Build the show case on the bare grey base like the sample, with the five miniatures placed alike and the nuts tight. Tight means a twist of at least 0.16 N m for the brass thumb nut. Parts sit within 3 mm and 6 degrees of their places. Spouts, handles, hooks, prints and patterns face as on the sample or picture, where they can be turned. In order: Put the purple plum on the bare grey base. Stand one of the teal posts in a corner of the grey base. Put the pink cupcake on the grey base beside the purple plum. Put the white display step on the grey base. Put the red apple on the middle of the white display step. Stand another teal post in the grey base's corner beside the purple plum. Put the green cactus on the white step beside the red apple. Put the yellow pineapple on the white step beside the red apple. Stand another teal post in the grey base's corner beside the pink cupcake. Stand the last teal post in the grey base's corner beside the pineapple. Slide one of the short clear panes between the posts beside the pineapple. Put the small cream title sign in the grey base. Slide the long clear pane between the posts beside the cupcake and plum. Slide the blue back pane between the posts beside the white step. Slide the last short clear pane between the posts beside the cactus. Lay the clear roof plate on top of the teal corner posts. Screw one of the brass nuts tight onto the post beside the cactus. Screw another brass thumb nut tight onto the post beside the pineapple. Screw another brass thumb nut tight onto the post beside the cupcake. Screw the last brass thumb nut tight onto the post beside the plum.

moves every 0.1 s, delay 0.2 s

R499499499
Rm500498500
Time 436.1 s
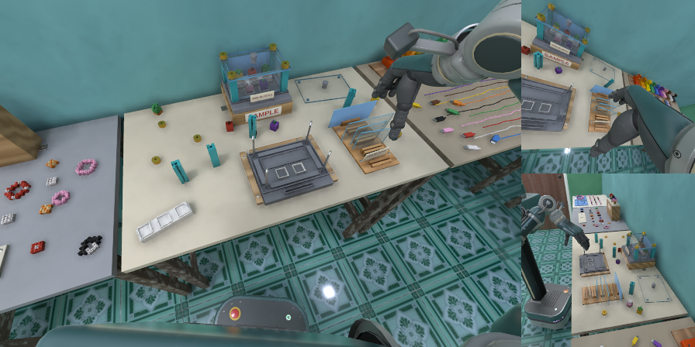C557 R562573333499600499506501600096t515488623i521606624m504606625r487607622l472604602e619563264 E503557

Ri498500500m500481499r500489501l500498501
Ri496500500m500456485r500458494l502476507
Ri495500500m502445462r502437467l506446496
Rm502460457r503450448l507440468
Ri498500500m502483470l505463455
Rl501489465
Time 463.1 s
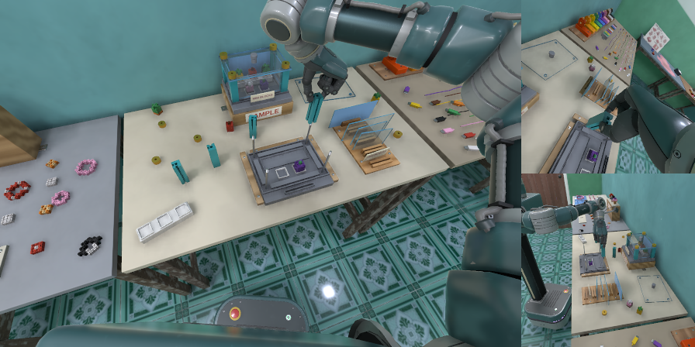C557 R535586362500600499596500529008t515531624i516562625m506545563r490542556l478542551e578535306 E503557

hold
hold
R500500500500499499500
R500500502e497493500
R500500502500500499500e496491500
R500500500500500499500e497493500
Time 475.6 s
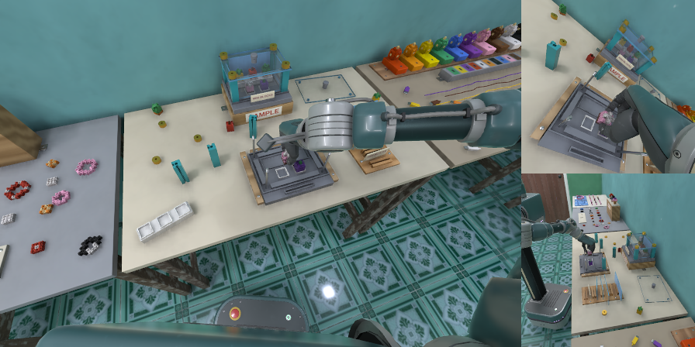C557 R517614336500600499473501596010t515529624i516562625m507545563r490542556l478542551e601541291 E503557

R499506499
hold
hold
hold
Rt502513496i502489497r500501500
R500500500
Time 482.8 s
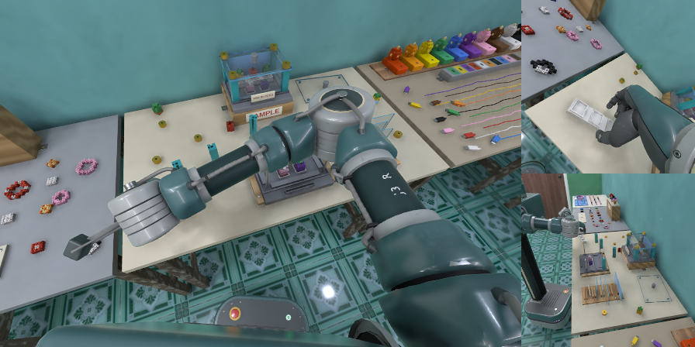C557 R443620299500600500443500582032t515515625i516579626m506544574r490540566l479539560e533563315 E503557

R497523500e501532491
R499515499e503520494
hold
hold
hold
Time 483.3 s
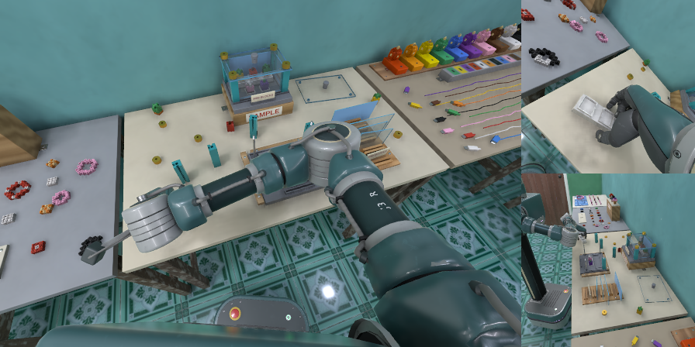C557 R441631299500600500443500582032t515515625i516579626m506544574r490540566l479539560e533578311 E503557

Rt500505500i500495500
hold
Rt499505500i499494500
Rt499505500i499494500
Rt500505500i500494500
Rt500505500i500493500
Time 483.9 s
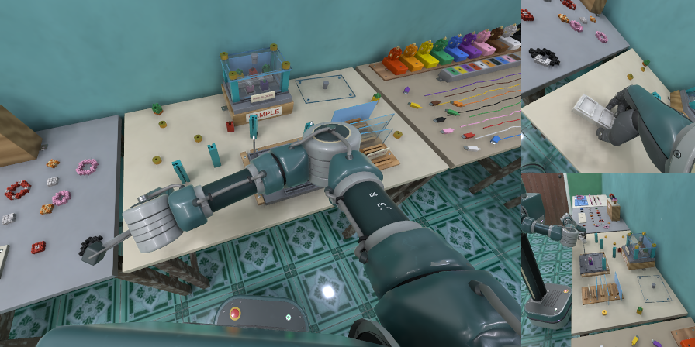C557 R441631299500600500443500582024t515520625i515573626m506543574r490540566l479539560e533578311 E503557

Rt500502499i500497499
Rt501508498i501491498m500500499r500500499l500500499
Rt501515496i502485496m500500497r500500497l500500497
Rt501519495i502482495
Rm500500497r500500497l501500497
Ri503482495m500500497r500500497l501501497
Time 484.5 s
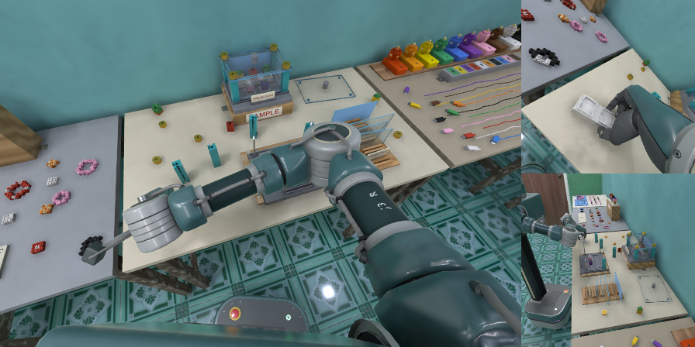C557 R441631299500600500443500582018t515523624i515569626m506544573r490540565l479539558e533578311 E503557

Rm500500497
Rt502517496m500500497r500500497l500500498
Rm500500497l500500498
R500495500m500500497r500501497l500500498e501503499
R501487500e502507498
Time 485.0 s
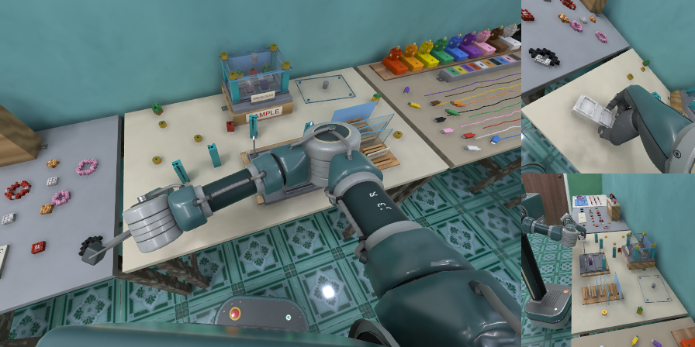C557 R441631299500600500443500582018t515524624i516569626m506544568r490540560l479540554e533578311 E503557

R508479504500501500500m500500497l500501499e509514496
R519474510500502500500m500501498r499501499l500501499e520511497
R529475517500503500500e530500501
R536482522500503500500e538492503
R540487524500503500500m500501499r500501499l500501499
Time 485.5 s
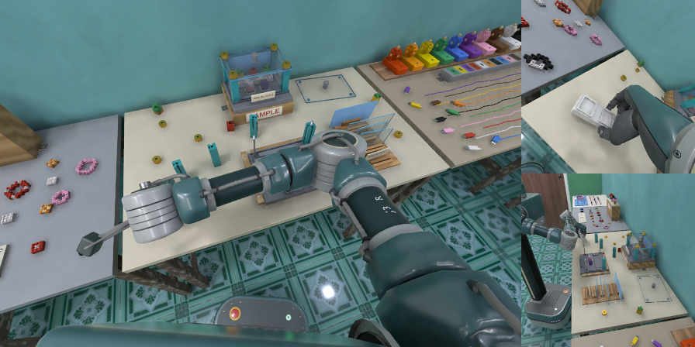C557 R445623302500600500444500583018t515524624i516569626m506544564r490541557l479541552e538582310 E503557

R541489524501503500500
R540489524501504499500
R539489525500504499500
R539489524500504500500e543488491
R540489524500504500500e542486489
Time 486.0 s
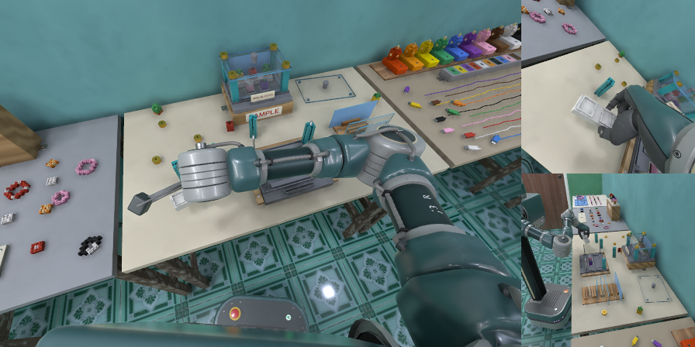C557 R466615315500600501449499586019t515524624i516569626m506545562r490542556l478542551e560578310 E503557

R540488524500504499500
R540489524500505499500
R539488525500505500500
R539489525500504500500
R539490524501504500500
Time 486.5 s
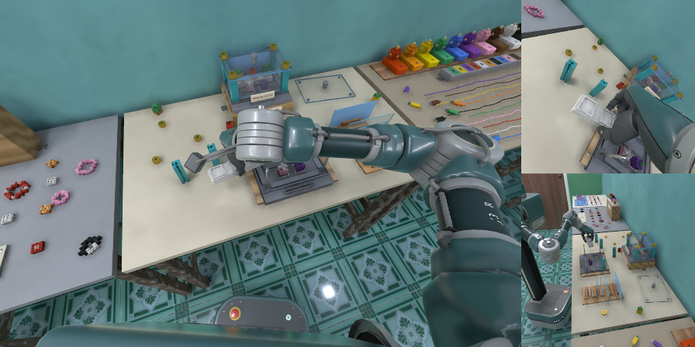C557 R487609328500600500457500590019t515524624i516569626m506545562r490542556l478542551e581572303 E503557

R540492524501504499500e529489481
R539499524500504499500t503517496i501482495r500501500e526491481
R536511523500503500500
R528525518500503500500
R518537511500503500500
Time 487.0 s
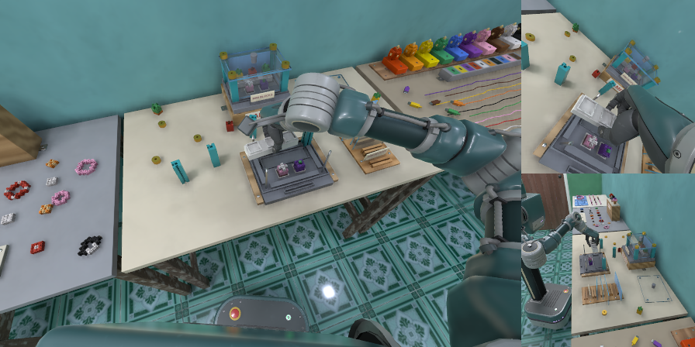C557 R509605342500600500463500593019t515524624i516569626m506545562r490542556l478542551e597567293 E503557

R508537505501502500500
R502529501
R499517499
R499507499500501500500
hold
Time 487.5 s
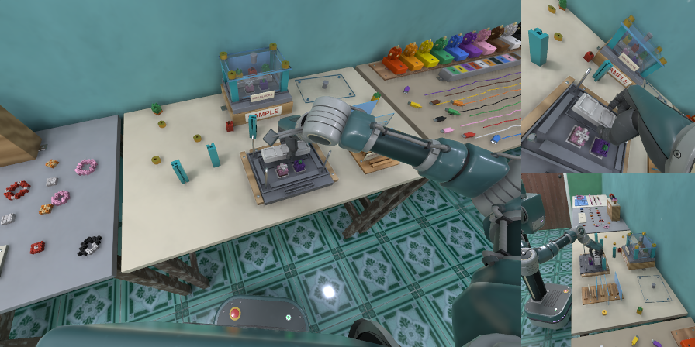C557 R518621348500600501467499594019t516523624i514569625m506545562r490543556l478542551e602574287 E503557

R499499499t500518496i503482495
hold
hold
hold
R498499499
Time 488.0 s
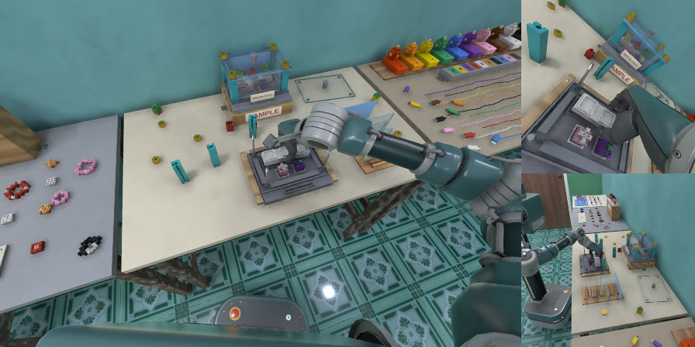C557 R518623348500600501468499595019t516523624i515569625m506545562r490543556l478542551e601575287 E503557

hold
hold
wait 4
R499500499500499499500
R498501498500498499500
R498502498
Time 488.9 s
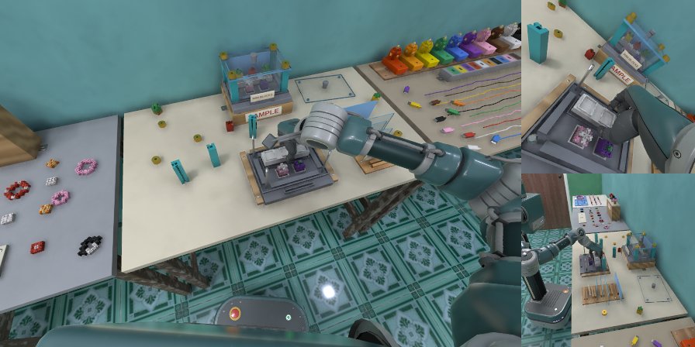C557 R518623348500600501468499595019t516524624i515569625m506545562r490543556l478542551e601575287 E503557

R499503499
R500504500t500517496
R500505501
R499505500
R498505498
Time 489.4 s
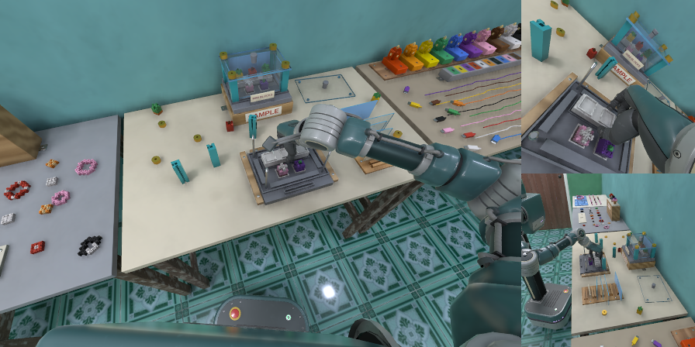C557 R518624348500600500466500594019t515523624i515569625m506545562r490543556l478542551e601575287 E503557

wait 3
Rt500509498i501490498
R499499499t499500500i500499500
Rt500499500i500501500
Rt500499500i500501500
Rt500498500i500502500
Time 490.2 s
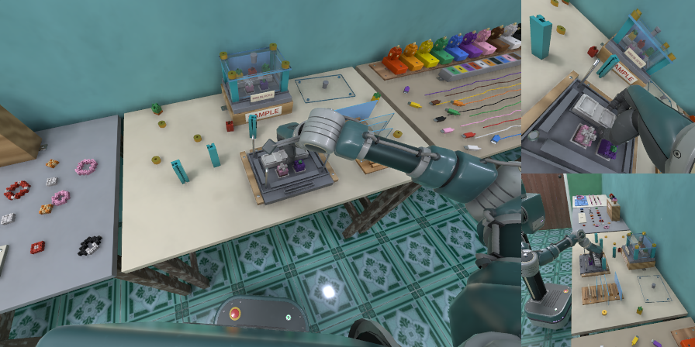C557 R518626348500600500466500594021t515522625i514570626m506545562r490543556l478542551e601576286 E503557

Rt500497500i500502500
Rt500495500i500505500m500499504r500498503l500499503
Rt501497500i501505500m500498507r500497504
Rt500499500m500498507r500498507l501498506
Rm500500507l500499504
R499499500m500500505r500500504l500500503
R499492499i500499500r500500502l500500502
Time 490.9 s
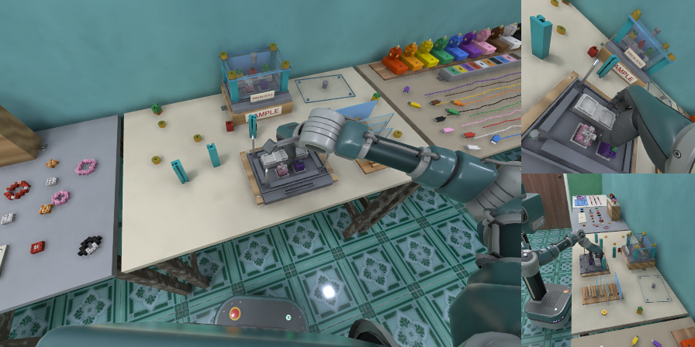C557 R518626348500600500466500594027t515517624i515576626m506543569r490540561l478540554e601576286 E503557

R499483499500499500500r500500502
R494475503501494500500m500500501e500484506
R488472508502489500500r500500501l501500501
R481477513503486500500
R478487515503484500500
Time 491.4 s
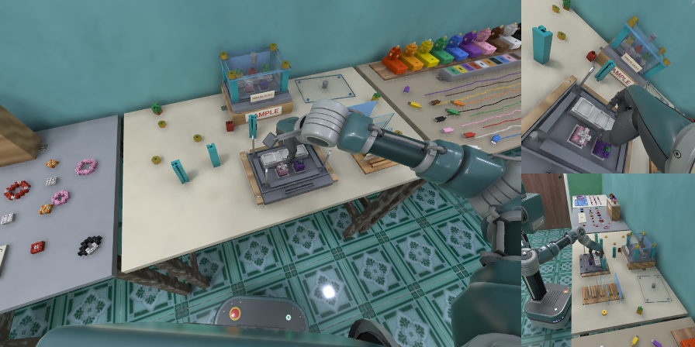C557 R517620349500600501463499593027t515518624i515576626m506543574r490540565l478540558e601573288 E503557

R478492516504483500500l500499501
R480494515504483499500
R481494514504483499500
R481495513504483500500
R482495512504484499500
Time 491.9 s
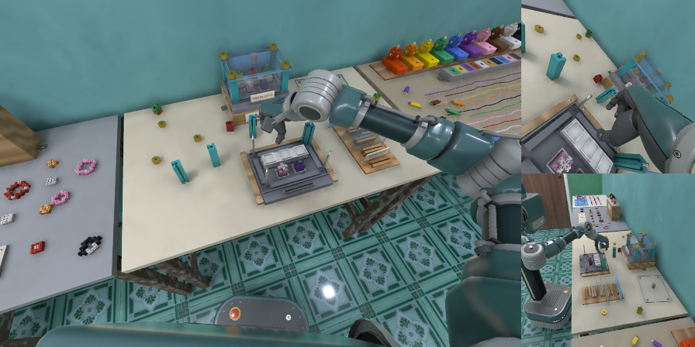C557 R507613357500600507437495578027t515518624i515576626m506543574r490540566l479539560e595569294 E503557

R482494512504484499500
R482494512504483499500
R483495512504483498500
R483495512504484498500
R482495512505484498500
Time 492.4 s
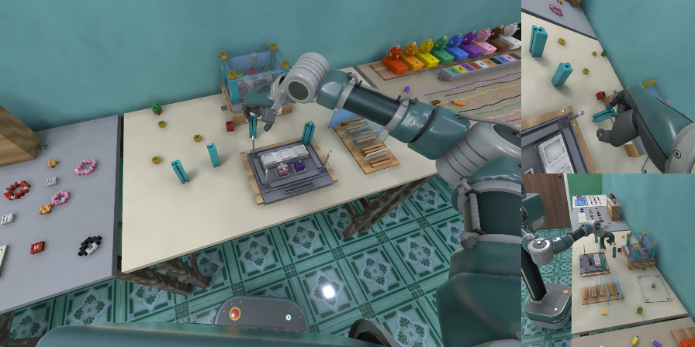C557 R497610365498599513416491554027t515518624i515576626m506543574r490540566l479539560e588568300 E503557

R482495512505483498500
R482495512504483498500
R482496513504484497500e475496512
R481498513504484496500
R480502514505483496500
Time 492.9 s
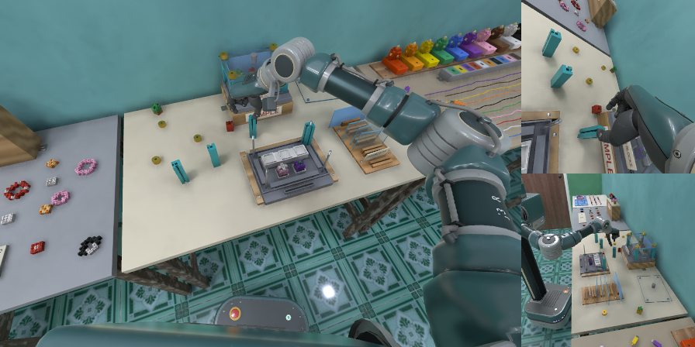C557 R488607372497598520404491525027t515518624i515576626m506543574r490540566l479539560e577567306 E503557

R480508514505483497500
R483518511504484497500
R488526508504485496500
R493527504504489497500
R497521501503494499500
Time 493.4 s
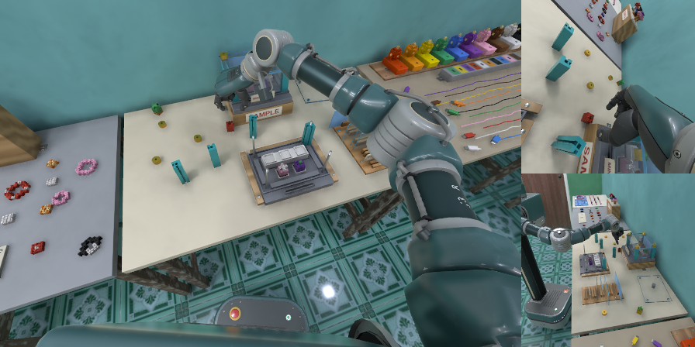C557 R479611380495596526400497494027t515518624i515576626m506543574r490540566l479539560e561568312 E503557

R500512499
R499504499500499500500
R499500499
hold
hold
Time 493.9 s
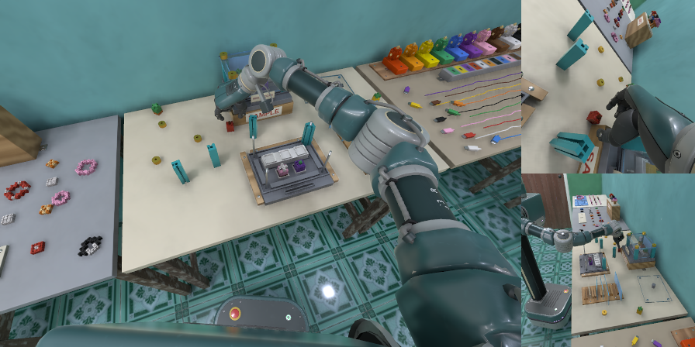C557 R477620381495596529402500483027t515518624i515576626m506543574r490540566l479539560e555572312 E503557

hold
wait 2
R495510500t500505500i500496500
R492520502i500494499m500500499l500500499
R493525501t500502500i500497500m500501500l500501500
R497522500t500503499i500496499
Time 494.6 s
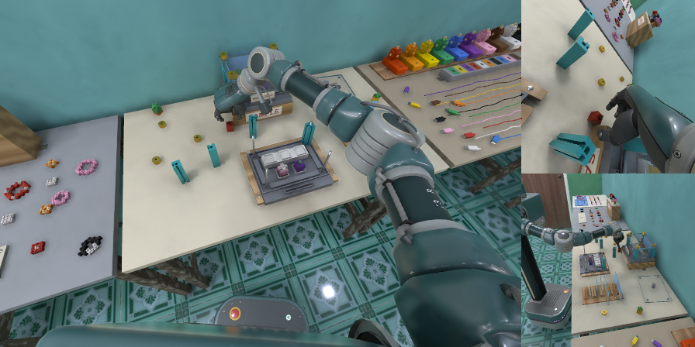C557 R476623381495596528402500482023t515520625i515574626m506543574r490540566l479539560e554573312 E503557

R499514499t501509498i501491498m500500498r500500498l501501498
Rt500501500i499500500m500500501r500500501l501500500e497499501
Rt500498501i499503501m500500501r500500501
Ri499505501r500500501
Rt500501500i500498500
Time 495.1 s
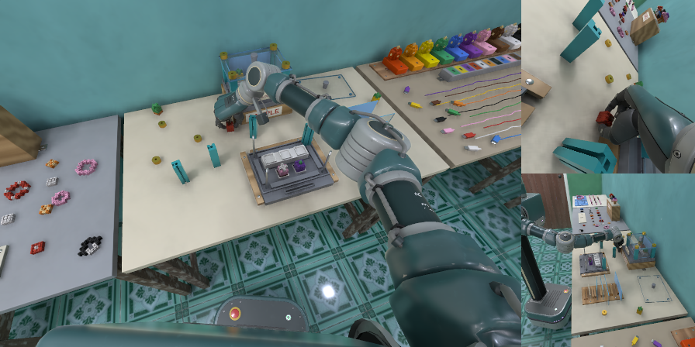C557 R475631382495596529402500483015t515526624i515568625m506544574r490540566l479539559e551577311 E503557

Rt500506500i500495500
hold
Rt500505500i500495500
Rt500504500i500495500
Rt500500499i500499500
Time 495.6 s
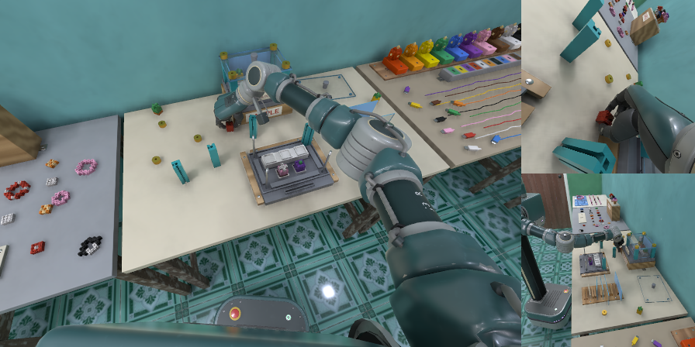C557 R475631382495596529402500482012t515528624i515566625m506544574r490540566l479539560e551577311 E503557

Rt501505499i501495499m500500499r500500499
Rt501510497i502491497m500500497r500500497l500500497
Rt501513496i502487496
Rm500500497r500500497
Rt501512497m500500497r500500497l501500498
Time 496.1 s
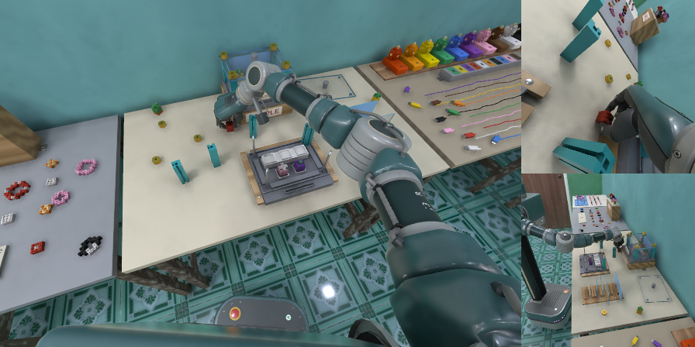C557 R475631382495596529402500482009t515530624i516564625m506544572r490540564l479539558e551577311 E503557

Rm500500497r500500497l501501498
Rm500500497r500500497l501501498
R500498499m500500497r500500497l500500498
R500491499
R499481499m500500497r500501497l500500498
R499468498500499499500
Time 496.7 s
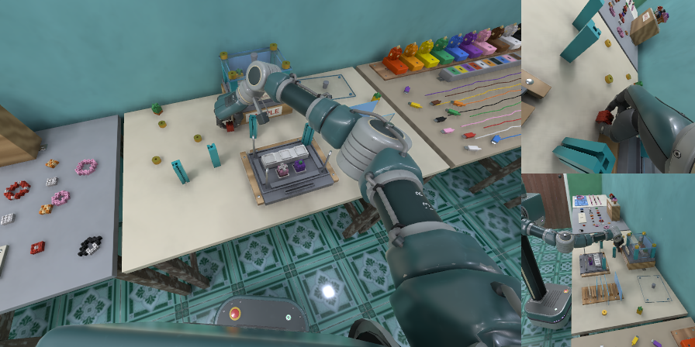C557 R475630382495596529402500482009t515530624i516564625m507544567r490540559l479540554e551576311 E503557

R501457497500498500500m500500497l500501498
R506453493500498500500
R513456488500498500500m500501498r499501499l500501499e521479501
R524468480500497500500
R532481473500497500500
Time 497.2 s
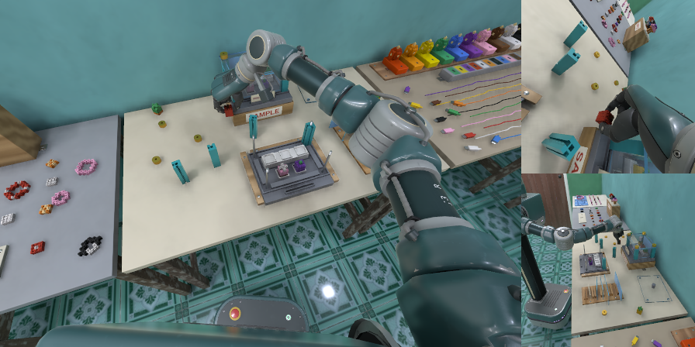C557 R477611380494596529402500480009t515530624i516564625m507544563r491541557l479541551e555569313 E503557

R537495470500497500500r500502499
R538505469499497500500
R537510469499497500500e542508478
R537511469e541506476
R537511469500498500500e539506474
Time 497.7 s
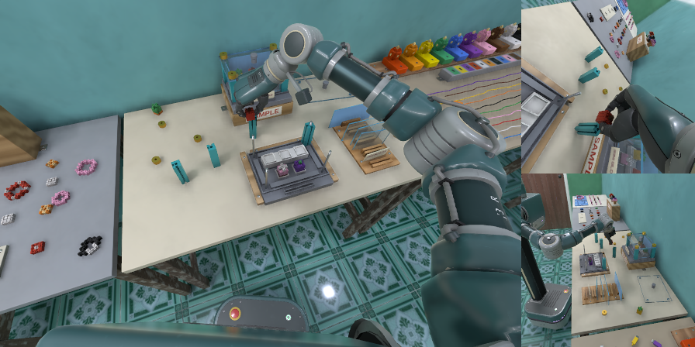C557 R495605366492596528403499475009t515530624i516564625m507545562r490543556l478541551e577567306 E503557

R536512469499497500500
R534514471
R530518475499498499500
R519519484
R506518493500499500500
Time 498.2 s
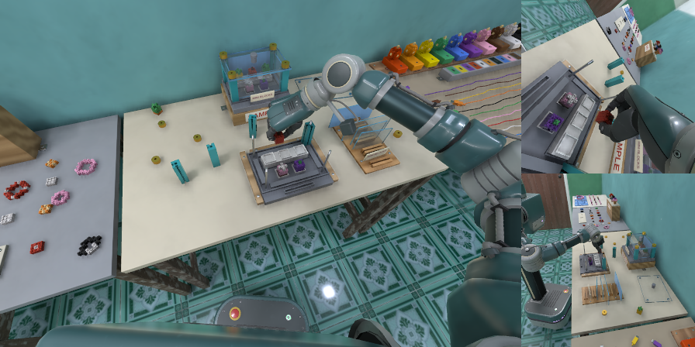C557 R515612350491596528404499471009t515530624i516564625m507545562r490543555l478541551e598570292 E503557

R500512498
hold
hold
hold
hold
hold
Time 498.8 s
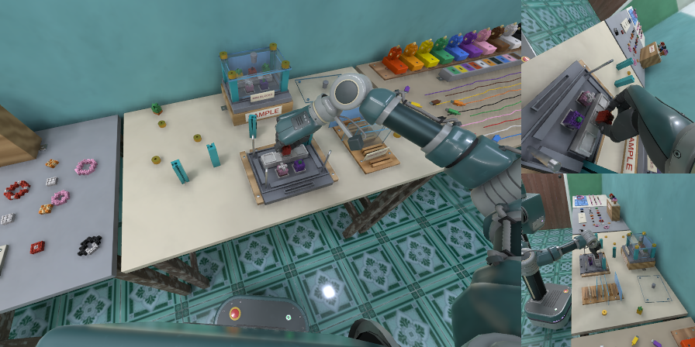C557 R518618348491596528405499470009t515530624i516564625m507545562r490543555l478541551e602574287 E503557

hold
R499500499
R500501499
R500502499
R500502499
R498504500
R497505501
R498505500
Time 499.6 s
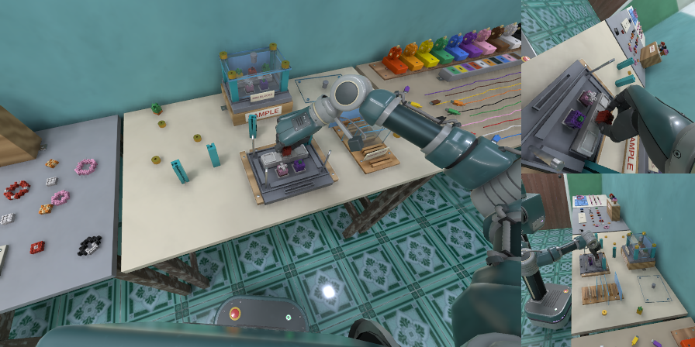C557 R518619348490596528405499470009t515530624i516564625m507545562r490543555l478541551e602574286 E503557

R500505498
hold
hold
hold
hold
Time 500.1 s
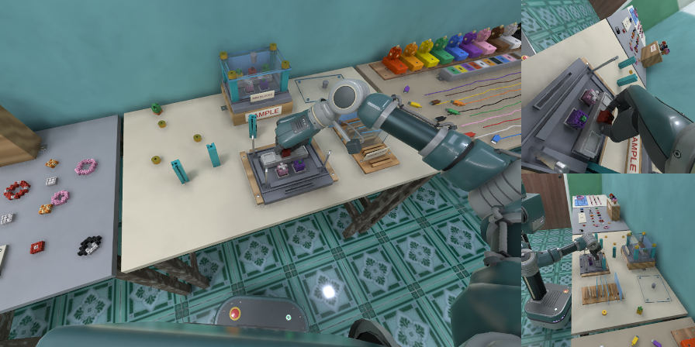C557 R518621348490596528405499470010t515529624i515565626m507545562r490543555l478541551e602575286 E503557

hold
Rt501506499i501494499
R499499499t501500500i500499500
Rt500499500i500501500
Rt500499500i500502500
Rt500498500i500502500
Rt500497500i500503500
hold
Rt500498500m500499505r500498504l500500503
R499499499t500498500i500501500m500498507l500499503
R499492499t500496500i500503500m500499508r500498507l501498506
R498483499m500500506r500500504l500499503
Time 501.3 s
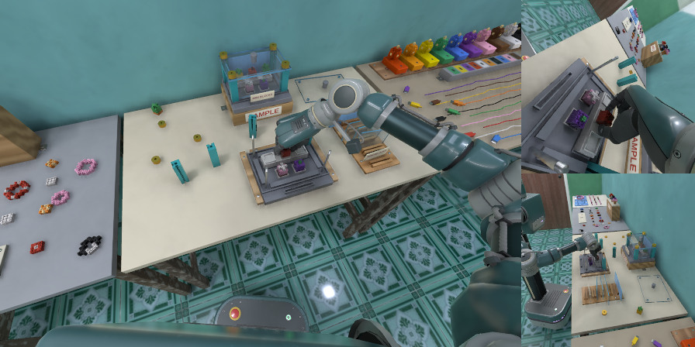C557 R518621348491596528405499470016t515525624i515569626m507545563r490543556l478541552e602575286 E503557

R494473497499500499500t500498500m500500505r500500502l500500503e499486506
R487466494499498499500m500500502r500500502l500500502
R474473487498497498500m500500502
R462487482497496498500r500500502
R455494483496494497500r500500502l501500501
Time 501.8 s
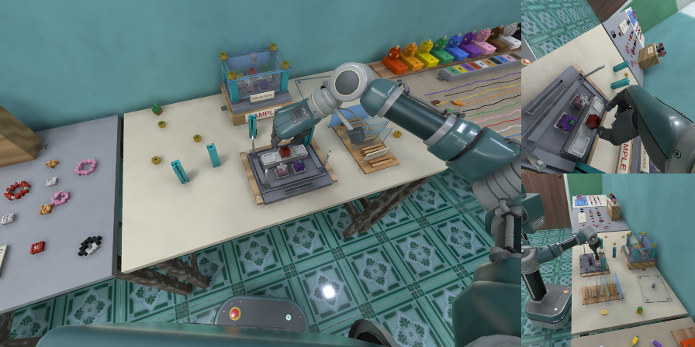C557 R516611347491596527405500469020t515522624i515572626m507543573r490541563l478540557e601570289 E503557

R453494486495494497500e469495526
R452494489495494497500r500499501
R452494491495493497500
R452494493495493497500
R451494495495493497500
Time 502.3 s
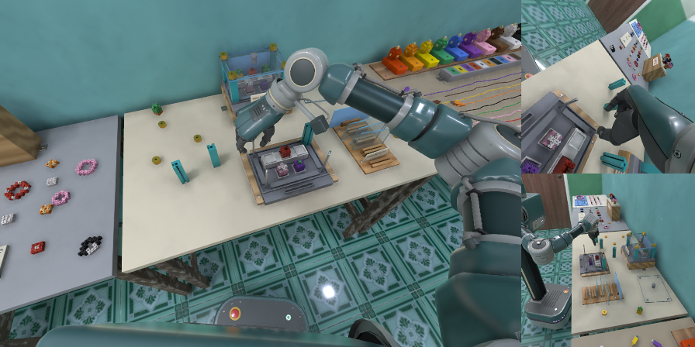C557 R493606339494598518409502459021t515522624i515572626m507543574r490541566l479540559e586568301 E503557

R451495496494493497500e449493520
R451495497494493498500e449493516
R451494497495494498500
R452495496496494498500
R454499497497495499500e450495504
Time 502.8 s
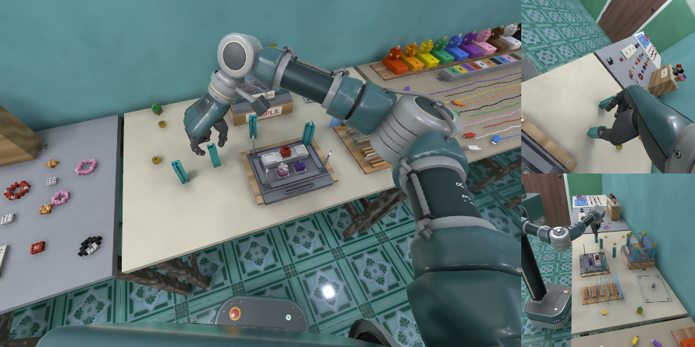C557 R468603336498600507415502447021t515522624i515572626m507543574r490540566l479540559e560565313 E503557

R459506497497496499500e455488502
R474513498498498499500e472491500
R489515499499499500500e488494500
R499511499
hold
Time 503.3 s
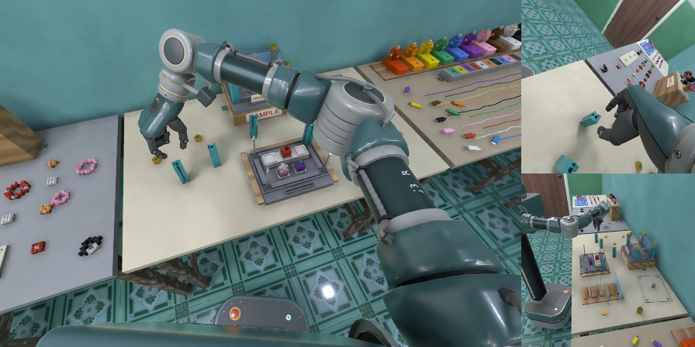C557 R446605334501600500420501440021t515522624i515572626m507543574r490540566l479540559e537561315 E503557

hold
hold
R500500499
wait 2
R500503496500504500500
R500507493500509500500
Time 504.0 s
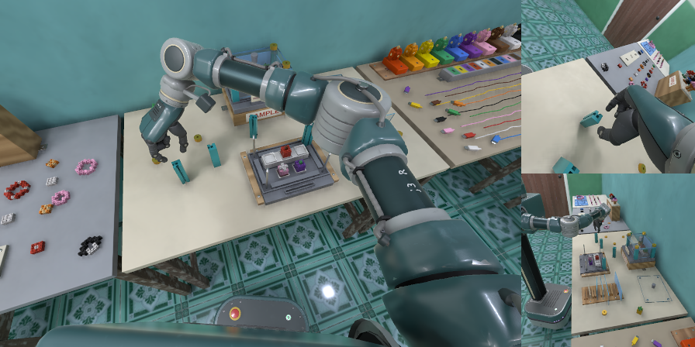C557 R446608334500600500420500440021t515522624i515572626m507543574r490540566l479540559e536560315 E503557

R501511493500512500500
R501513494500511500500
R500515496500507500500
R499514498
R500509499
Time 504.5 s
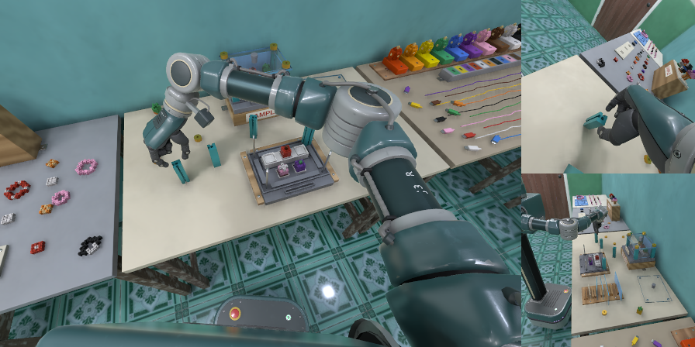C557 R446612332500600500412500453021t515522624i515572626m507543574r490540566l479540559e541562315 E503557

hold
hold
hold
Rt500505500i500495500
hold
Rt500505500i500494500
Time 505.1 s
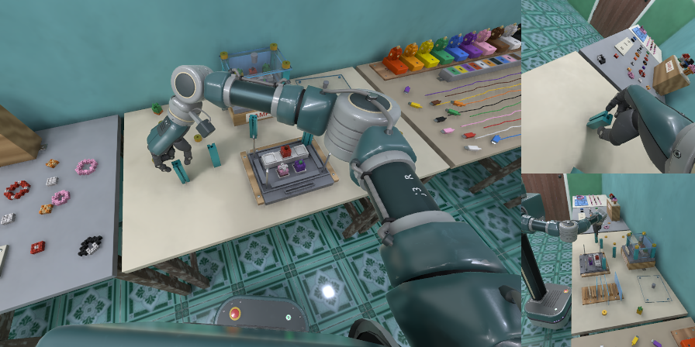C557 R446616332500600500411500455021t515522624i515572626m507543574r490540566l479540559e542565315 E503557

Rt500504500i500494500
Rt500504500i500494500
Rt500504500i500494500
Rt500501499i500497499
Rt500507498i501491497m500500499r500500499
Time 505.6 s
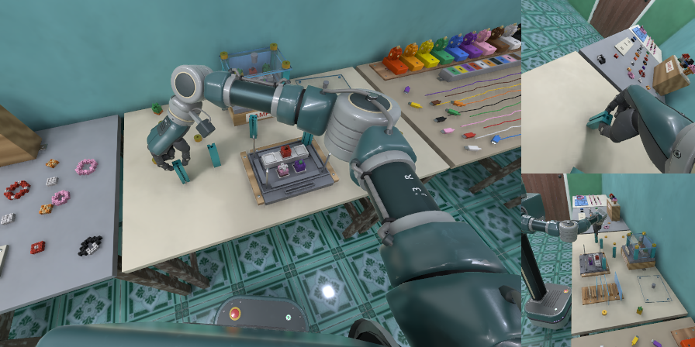C557 R446616332500600500411500455010t515529624i515564626m507543574r490540566l479540559e542565315 E503557

Rt501515496i502485495m500500497r500500497l500500497
Rt502519494i503483494
Rt502519494m500500497r500500497
Rt502519494i503482494m500500497r500500497l501501498
Rm500500497l501501498
